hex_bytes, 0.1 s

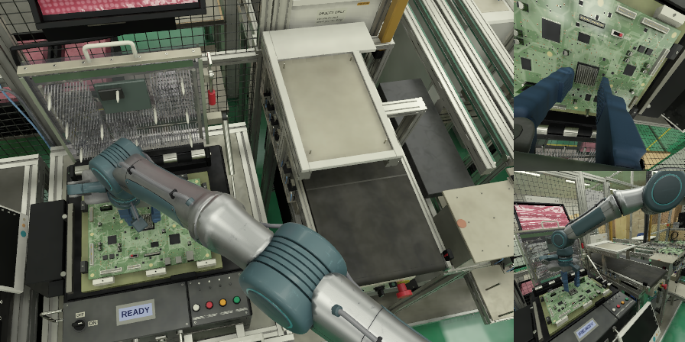R -235 888 374, -11 99 3, -97 -11 -20, 41. Camera 1841, 5 87 49, 100 -5 0

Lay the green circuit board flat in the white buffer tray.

8077FA80F8008008008A9
